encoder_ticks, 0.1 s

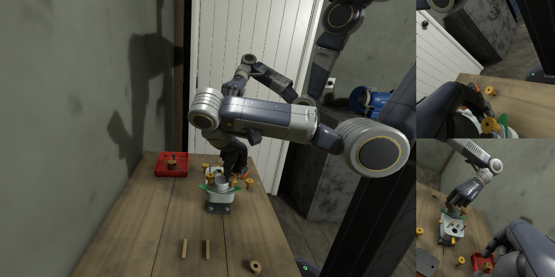R joints 42 12 -3 100 60 -110 -76, 396 -257 227, 16 27 -95, 48 82 31, 10, tips 15 29 125, 15 65 125, 6 43 74, -10 40 66, -21 39 59. L joints -7 33 -10 60 40 -107 -110, 428 38 114, 0 0 -100, 67 75 0, 17, tips 15 -30 124, 25 -62 125, 6 -63 124, -10 -43 56, -22 -42 51. Torso joints 785. Base. Camera 534 518 430, -6 -92 -39, -100 4 6
2531,2187,2017,3188,2729,798,1179,10,15,29,125,15,65,125,6,43,74,-10,40,66,-21,39,59,1969,2419,1930,2730,2501,832,796,17,15,-30,124,25,-62,125,6,-63,124,-10,-43,56,-22,-42,51,785,0,0,2048

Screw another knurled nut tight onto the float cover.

2532,2186,2018,3189,2730,797,1179,10,15,28,125,15,65,125,6,44,74,-10,40,66,-21,38,59,1941,2513,1840,2596,2492,761,567,3,16,-45,120,23,-54,123,6,-59,123,-10,-44,55,-21,-42,51,785,0,0,2048
